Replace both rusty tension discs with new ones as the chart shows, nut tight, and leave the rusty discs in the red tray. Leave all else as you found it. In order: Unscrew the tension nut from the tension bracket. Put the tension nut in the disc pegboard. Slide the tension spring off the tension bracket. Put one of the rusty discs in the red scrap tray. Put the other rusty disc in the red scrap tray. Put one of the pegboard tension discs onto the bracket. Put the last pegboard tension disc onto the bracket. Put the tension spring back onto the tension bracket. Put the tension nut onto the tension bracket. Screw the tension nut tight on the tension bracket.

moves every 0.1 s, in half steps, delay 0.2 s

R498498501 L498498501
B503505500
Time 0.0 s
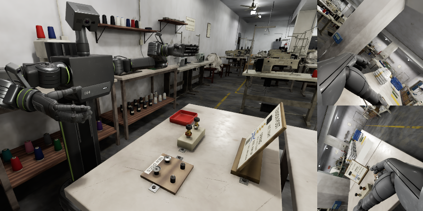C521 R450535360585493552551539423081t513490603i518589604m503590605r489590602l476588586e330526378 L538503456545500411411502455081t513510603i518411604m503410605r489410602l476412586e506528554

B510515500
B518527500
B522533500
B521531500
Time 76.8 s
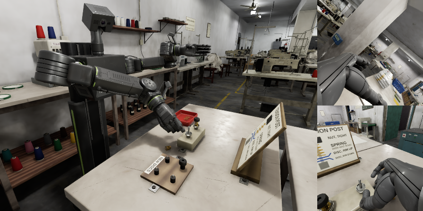C521 R525570382568573505509498400020t513517591i514562593m505537562r492534555l483532550e426517376 L555503463545500411411502455081t513510603i518411604m503410605r489410602l476412586e522527561

Rt499477507i500517505
Rt499486501i501511500
Rt499493499
hold
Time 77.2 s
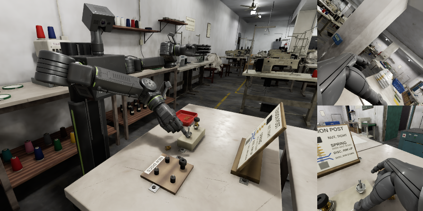C521 R525570382568573505510498400056t513493604i512586605m505537562r492534555l483532550e426517376 L555503463545500411411502455081t513510603i518411604m503410605r489410602l476412586e522527561

hold
R492500497495496512500t500506501i500495501e505484506
R486500493491492526500t500512501i500489501
R483500493489490536500t500512501i500489501
R485502495488488542500t500512500i500488500
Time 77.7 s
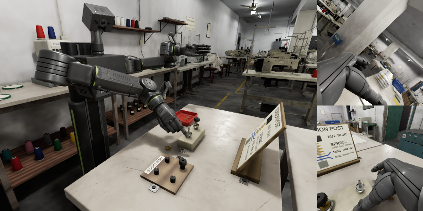C521 R524570382565576505511497401056t513492604i513586605m505537562r492534555l483532550e426517376 L555503463545500411411502455081t513510603i518411604m503410605r489410602l476412586e522527561

R486502493487488543500t500512500i500487500
R488502495487488543500t500513500i500487500
R489502494487488543500t500509500
R490502495487488543500
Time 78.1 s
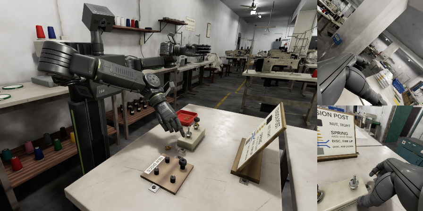C521 R521571381545589503519494402033t513508605i513570605m505537562r492534555l483532550e428512378 L555503463545500411411502455081t513510603i518411604m503410605r489410602l476412586e522527561

R490502495487488543500t500498500
R490504498487486543500t500502500i499497500
R490506498487488543500t500503500
R492506497487488543500t500505500
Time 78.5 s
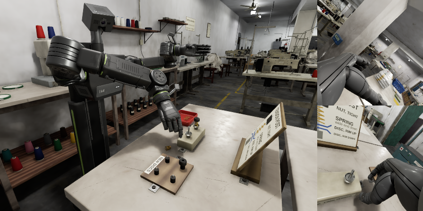C521 R519572379522598498527492404024t513513605i513564605m505537562r492534555l483532550e433508381 L555503463545500411411502455081t513510603i518411604m503410605r489410602l476412586e522527561

R492506497488488542500i500496500e541488536
R490508498488488542500t500508499i501491499m500500498r500500498l500501499e544484542
R490510498487488543500t500502500i501498500m500500501r500499500l500501500e542486543
R490510498486488541500t500499500i500502500m500500501l500500501e544492544
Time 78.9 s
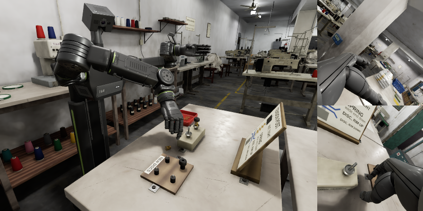C521 R517574379497600492536493407018t513518605i512560605m505537562r492534555l483532550e439507386 L555503463545500411411502455081t513510603i518411604m503410605r489410602l476412586e522527561

R490514495487488540500l500500501e544496544
R490518495489488536500t500498500e540504537
R490518495492492525500
R490518495
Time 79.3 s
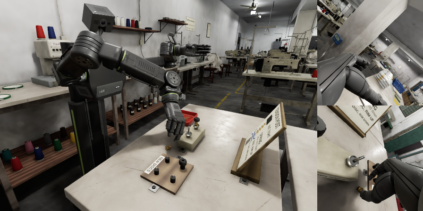C521 R515576378474595483544496410017t513518604i513560605m505537563r492533555l482533550e446505393 L555503463545500411411502455081t513510603i518411604m503410605r489410602l476412586e522527561

hold
R496506498
hold
hold
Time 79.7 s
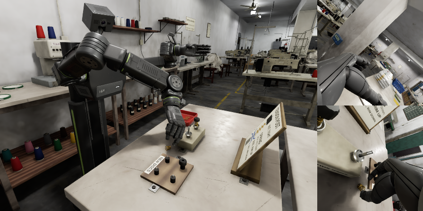C521 R514579377467592480547498412018t513518604i513560605m505537563r492533555l482533550e449506396 L555503463545500411411502455081t513510603i518411604m503410605r489410602l476412586e522527561

R497498500
hold
hold
hold
R496498498
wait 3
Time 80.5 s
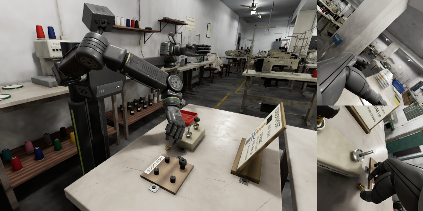C521 R514579377467592480547498412018t513518604i513560605m505537563r492533555l482533550e449506396 L555503463545500411411502455081t513510603i518411604m503410605r489410602l476412586e522527561

hold
R493512498500498500500
R489526496500496500500
R488532495500494500500
R488530495
